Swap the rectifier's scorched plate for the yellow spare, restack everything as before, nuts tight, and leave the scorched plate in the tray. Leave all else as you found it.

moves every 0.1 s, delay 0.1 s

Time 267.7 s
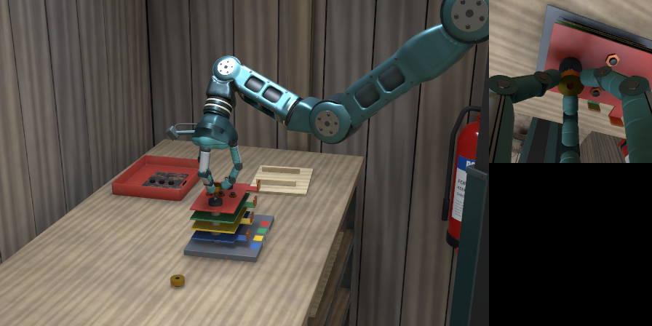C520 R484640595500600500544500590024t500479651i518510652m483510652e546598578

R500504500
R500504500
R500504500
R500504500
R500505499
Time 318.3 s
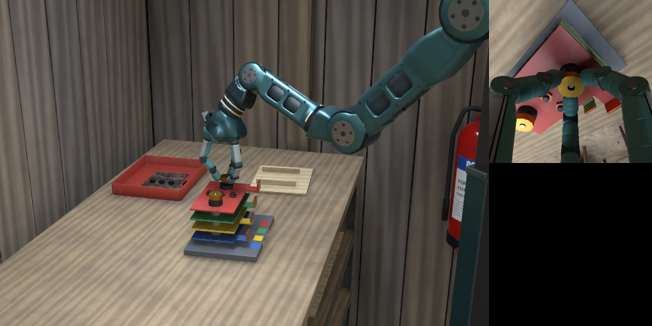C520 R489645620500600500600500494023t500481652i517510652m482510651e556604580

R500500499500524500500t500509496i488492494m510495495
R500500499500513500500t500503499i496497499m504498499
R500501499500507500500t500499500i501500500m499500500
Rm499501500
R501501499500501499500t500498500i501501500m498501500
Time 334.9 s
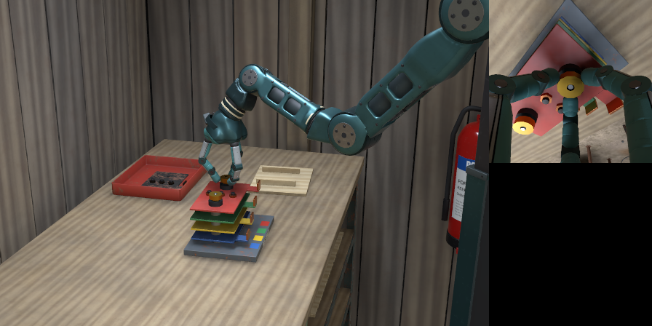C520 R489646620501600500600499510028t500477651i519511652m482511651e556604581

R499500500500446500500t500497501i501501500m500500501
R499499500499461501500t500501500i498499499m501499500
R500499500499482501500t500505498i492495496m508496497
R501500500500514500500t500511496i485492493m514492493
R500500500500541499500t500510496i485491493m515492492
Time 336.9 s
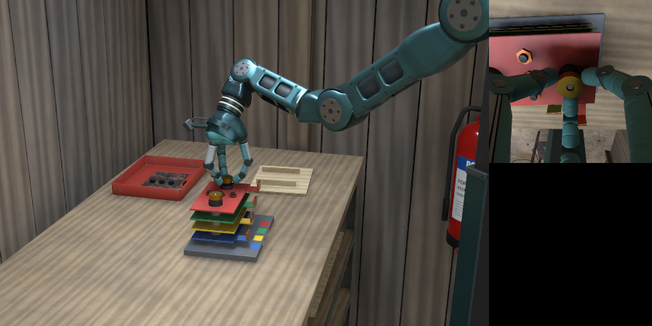C520 R489645620500600500567500574029t500476651i519511652m481511652e550594589

R500500500500541500500t500506498i491495496m509495496
R501499499500554500500t500505499
R500500499500557500500t500505498i491495496m510495495
R500500499500557500500t500507497i489494495m511494495
R500500499500554500500t500506498i491495496m509495496
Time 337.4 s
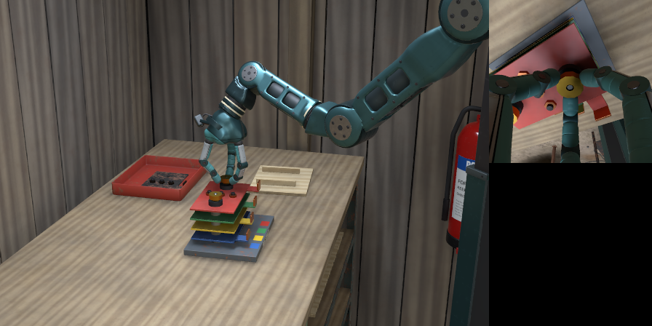C520 R489645620500600500596500528024t500478651i517510651m483510651e556603582

R500500500501539501500t500502500i497498499m503498499
R500500500501518500500t500499500i501500500m499500500
R500500499501487500500t500498500i501501500
R500500500500460499500
R500500501500446500500
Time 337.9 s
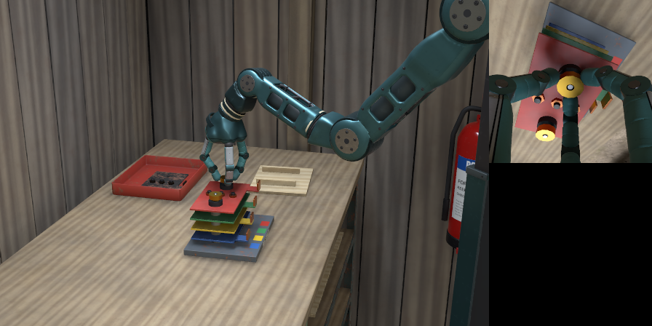C520 R489645619500600500596500471027t500477651i519511652m482510652e557607577

R500500501500443500500t500501500
R500500501500442500500
R499499500500446500500t500500501i502501501m500500501
R499499500499461501500t500501500i497499499m502499499
R500499500499482501500t500505498i491495496m509495496
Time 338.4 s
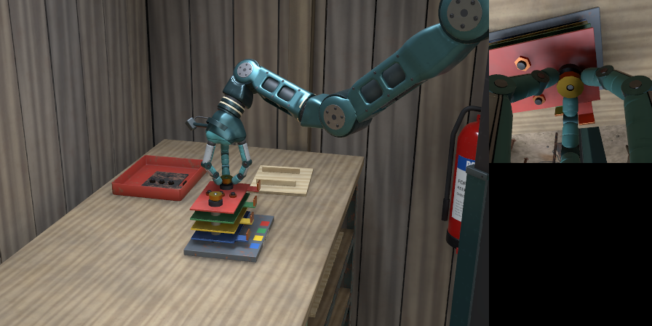C520 R489646620501600500576499565028t500477652i519511652m481511652e551596588

R501500501500514500500t500510495i485491492m515491492
R500500500500541500500t500510496i485492493
R500500499500554500500t500507497i490494495m512493494
R500499499500557500500i489494495
R500499499500557500500t500509496i488493494m513492493
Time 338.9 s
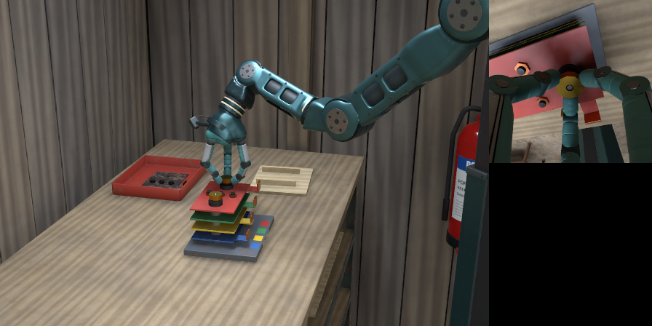C520 R489646620500600500592500538024t500479651i517510651m483510651e555601584

R499499500501554500500t500507497i491494495m510494495
R499499500501540500500t500502499i497498498m504498498
R500499500500519501500t500499500i501500500m499500500
R500500500500486500500t500499500
R500500500500459499500
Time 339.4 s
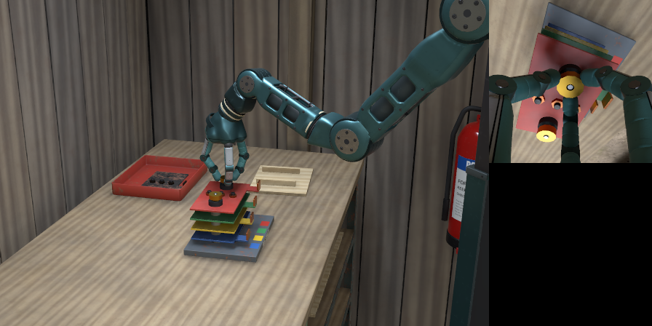C520 R489646620500600500593500463026t500478651i518511651m482510651e557607576

R500500500500446500500
R500500500500443500500
R500500500500443500500
R500499500500446500500t500497501i502501501m498501501
R499499500499461501500t500502500i496498499m504497499
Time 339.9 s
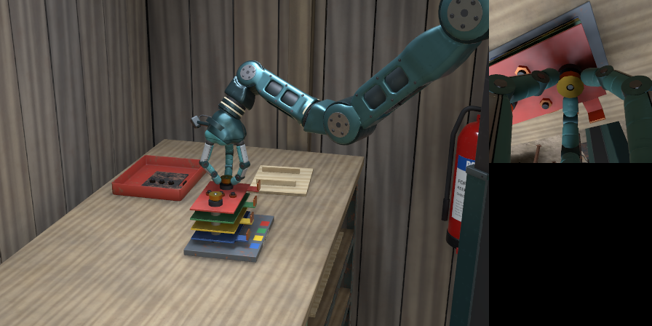C520 R489646620501600501587499549027t500478651i519511651m482511651e553599585

R499500500499481500500t500507497i489494495m511494495
R500500501500514500500t500511495i485491492m515491492
R500500500500541500500t500507497i489493494m512493494
R501500500500554500500t500504499i492496497m509495496
R501499500500557500500t500505498i491495496m510494495
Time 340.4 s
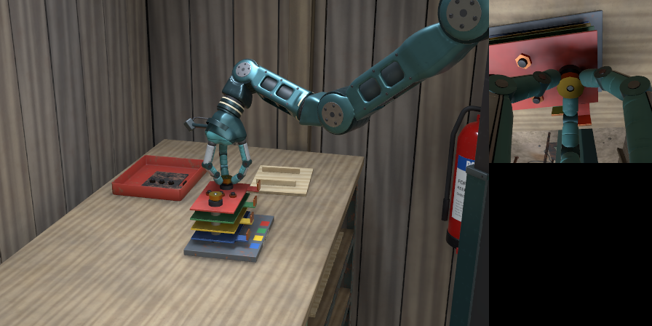C520 R489646620500600500583500556024t500479650i517510651m483510651e553598587

R501500500500557500500t500507497i490494495m511494494
R500500499500554500500t500506498i491495496m509495496
R500499499501539501500t500502500i497498499m503498499
R500499500501518501500t500499500i501500500m499500500
R500500500500487500500
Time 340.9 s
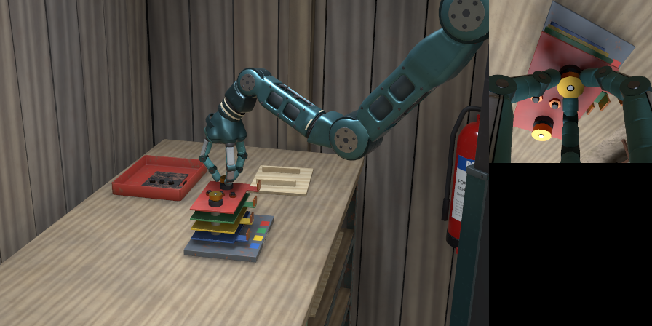C520 R489646620500600500594500467025t500479651i518510651m483510651e557607577

R501500500500460499500
R501500500500446499500
R500500501500442500500
R499500500499442501500
R499500499499446501500t500497501i502501501m500500501
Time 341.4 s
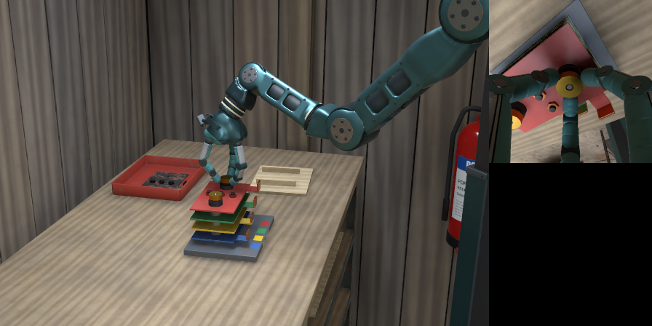C520 R489646620501600501595499530027t500477651i519511651m482511651e555602583

R500499500500461501500t500500501i498499500m502499500
R500499500500478500500t500505499i492495497m508495497
R500500500500491500500t500511496i485491493m515492492
Rm514492492
R499499499500500500500
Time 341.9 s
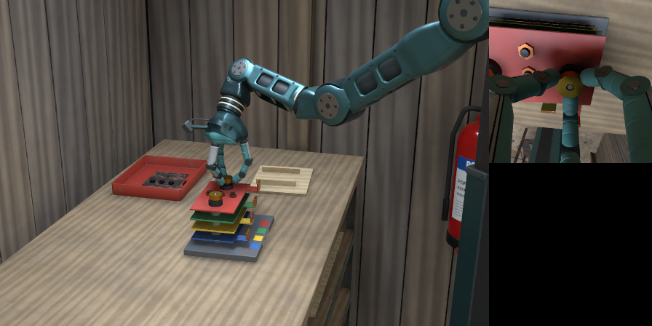C520 R489646620500600500562500579025t500478651i518510651m483510651e550592590

Rt500508496
R499499499500504500500
R499499499500523500500
R500499500500544500500
R500499499500555500500
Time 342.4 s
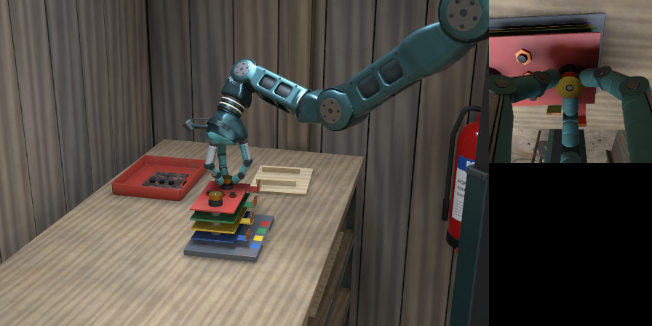C520 R489646620500600500577500564023t500479651i517510651m484509651e551595589

R499499499500557500500
R499499499500557500500
R499499500501554501500t500506497i490494495m509495495
R499499500501539501500t500502499i497498498m503498498
R499499500501518500500t500499500i501500500m499500500
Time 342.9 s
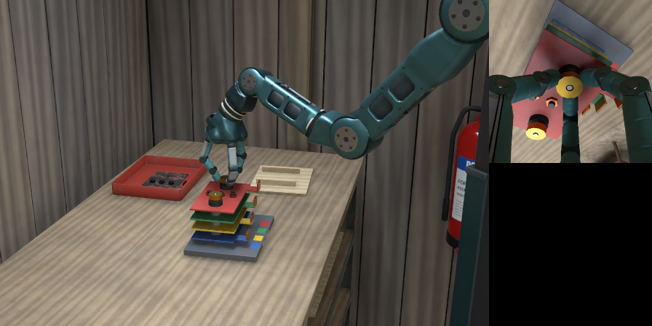C520 R489646620500600500596500471024t500479651i517510651m483510651e557606578

R499499500500487500500
R500499500500459500500
R500500501500446500500
R500501501500443500500
R500500501500443500500
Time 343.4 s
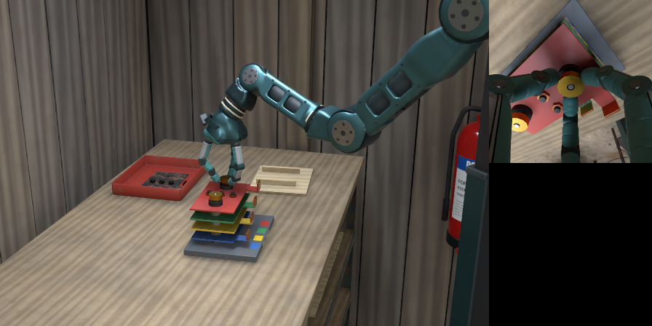C520 R489646620500600500598500520027t500477651i519511652m482511651e556604581

R500499500500446500500t500499502i501501501m498501501
R500499500500461500500t500501502
R500500500499482500500t500502501
R501501500500514500500t500502499i496498499m504498499
R501500500500541500500t500507497i489494496m511494496
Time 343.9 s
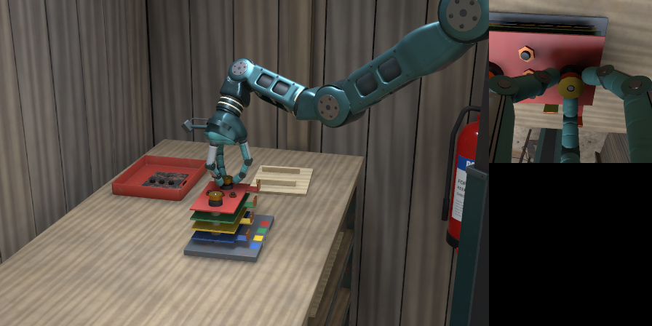C520 R489646620500600500566500575029t500478652i520512653m480512652e550593589

R501500499500554500500t500511495i484490492m516491492
R500499499500557500500t500512495i484491492m515491492
R500499499500557500500
R500499499500554501500t500508497i489494495m511494495
R500499499501540501500t500502499i496498498m504498498
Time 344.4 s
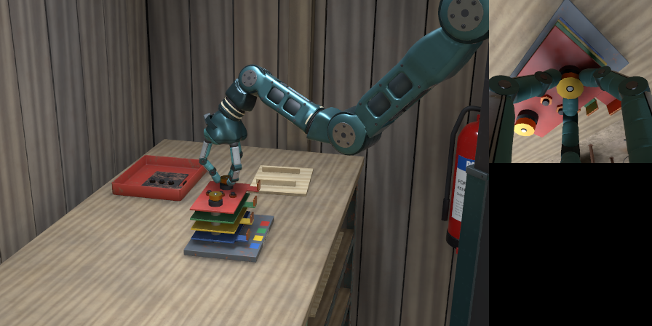C520 R489646620500600499599499488023t500480652i517510652m483510651e556605580

R500499499501519500500t500499500i501500500m499500500
R500499499501487500500t500498500i501501500
R500500500500459500500t500498500i501501500m499501500
R500500500500446500500
R500499501500443500500
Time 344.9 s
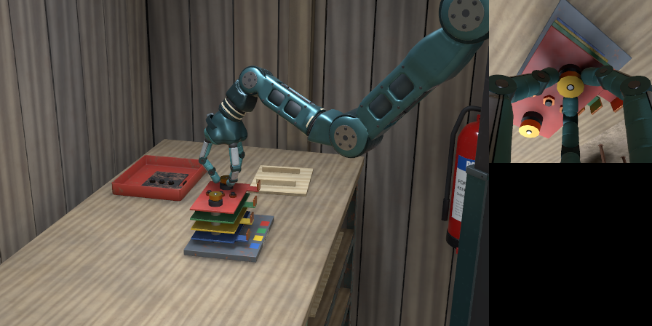C520 R489646620500600500600500500028t500477652i519511652m481511652e557606579

R500499501500443500500
R499500501500446500500t500502500m501499500
R499500500500461501500i497498499m502499500
R500499500500482501500t500506498i491495496m508495497
R501500500500514500500t500510496i485491493m515492493
